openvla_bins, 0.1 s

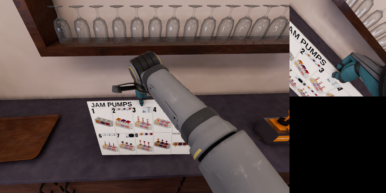R -12 22 505, 0 80 60, -1 -60 80, 0, tips 12 33 104, 17 42 105, 1 42 105. Base. Camera 662, 0 -78 -63

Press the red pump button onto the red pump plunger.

128 128 128 128 128 128 0 128 128 128 128 128 128 128 128 128 128 110 128
